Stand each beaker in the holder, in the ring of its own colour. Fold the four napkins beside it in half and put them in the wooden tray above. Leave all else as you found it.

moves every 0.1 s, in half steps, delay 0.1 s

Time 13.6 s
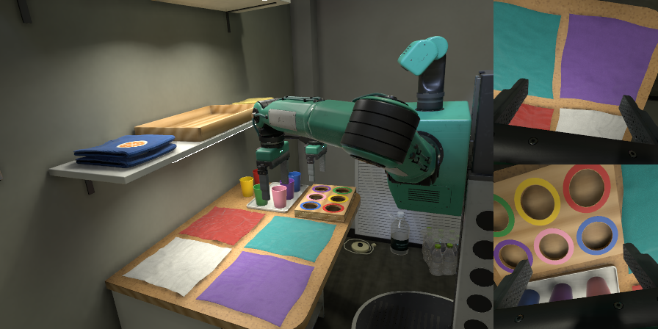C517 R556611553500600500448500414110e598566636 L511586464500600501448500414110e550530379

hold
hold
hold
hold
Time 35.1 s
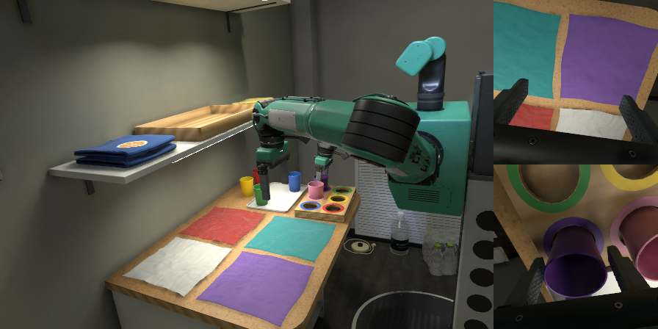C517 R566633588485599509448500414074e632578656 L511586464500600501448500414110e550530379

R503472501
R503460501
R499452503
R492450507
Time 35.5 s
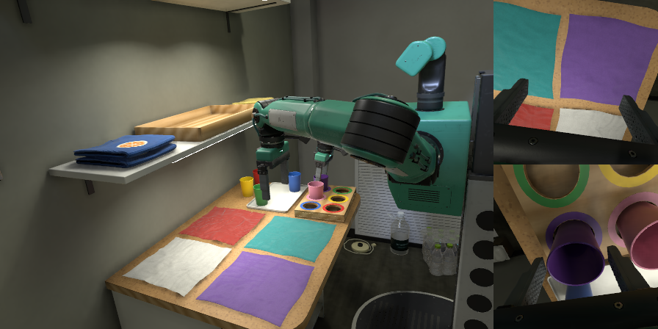C517 R566626588485598509448500414074e632574656 L511586464500600501448500414110e550530379

R480458517
R465470528
R450484541
R438496551501498502500
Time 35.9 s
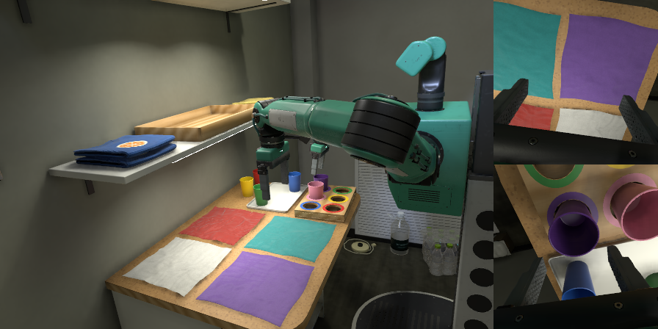C517 R560618593485599509448500414074e632571656 L511586464500600501448500414110e550530379

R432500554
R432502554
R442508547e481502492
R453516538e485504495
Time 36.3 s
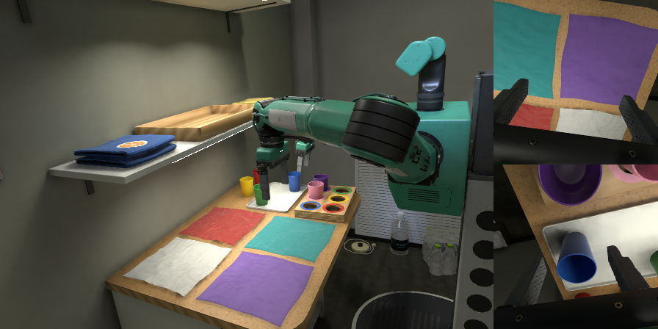C517 R545619604485598509449500414074e628572655 L511586464500600501448500414110e550530379

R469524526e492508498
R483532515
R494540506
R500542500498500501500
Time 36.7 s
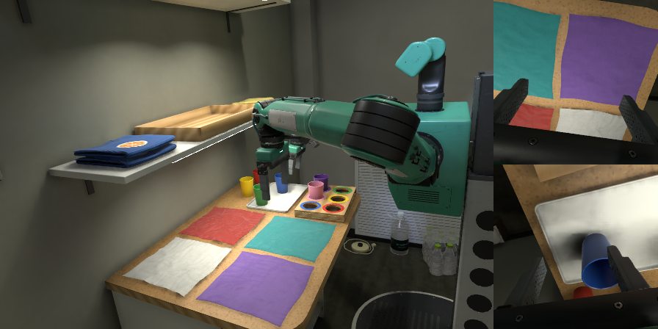C517 R539626609485598509449500414074e627574654 L511586464500600501448500414110e550530379

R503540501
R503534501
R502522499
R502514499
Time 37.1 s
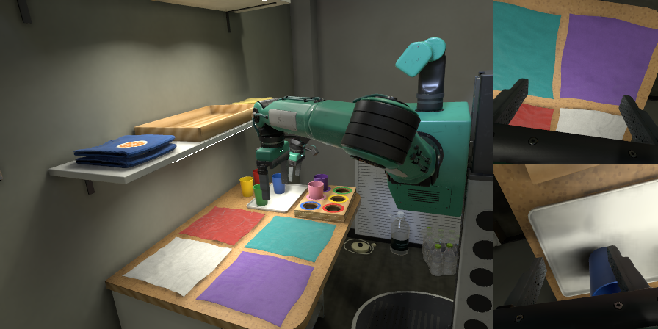C517 R539634609485598509449500414074e627578654 L511586464500600501448500414110e550530379

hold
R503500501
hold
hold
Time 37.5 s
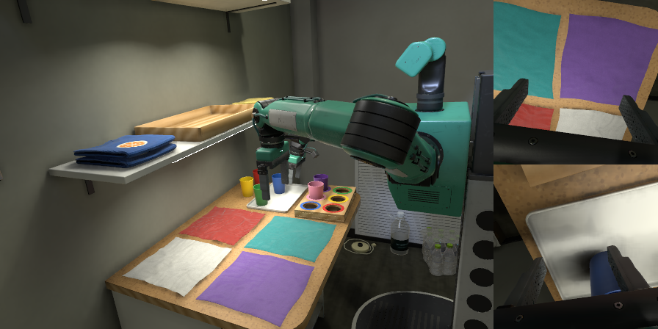C517 R539634609485598509449500414074e627579654 L511586464500600501448500414110e550530379

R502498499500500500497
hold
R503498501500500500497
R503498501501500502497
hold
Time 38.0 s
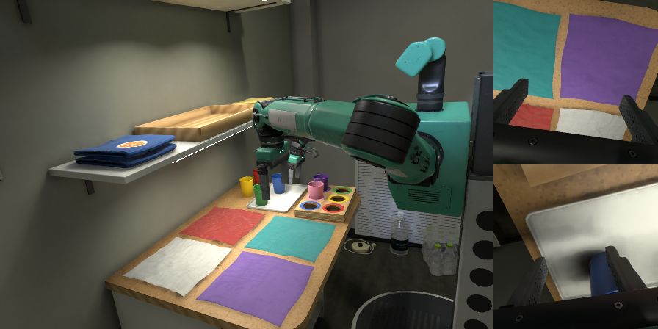C517 R539634609484598509449500414068e627578654 L511586464500600501448500414110e550530379

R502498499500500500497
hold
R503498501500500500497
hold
